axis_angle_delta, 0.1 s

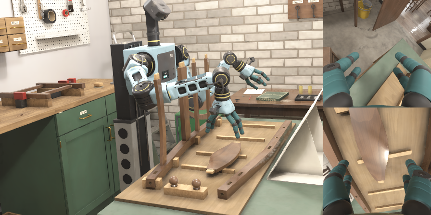R 517 -355 132, -3 15 -99, -98 17 6, 112, tips 19 -66 131, 19 66 131, -19 66 131, -19 -66 131. L 501 351 193, 66 33 -67, 67 -66 33, 72, tips 19 44 131, 19 -44 131, -19 -44 131, -19 44 131. Base. Camera 1023 -1887 599, -44 87 -22, 90 44 -7

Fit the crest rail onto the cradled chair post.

right position: 0.2 -1.0 -3.5; rotation: -0.66 -0.18 0.73 11.0; thumb: 0.0 0.0 0.0; index: 0.0 0.0 -0.1; ring: 0.0 0.0 -0.1
left position: 0.0 0.0 0.0; gripper: 7.2; thumb: 0.0 0.0 0.0; middle: 0.0 0.0 0.0; ring: 0.0 0.0 0.0
base: 0.0 0.0 0.0
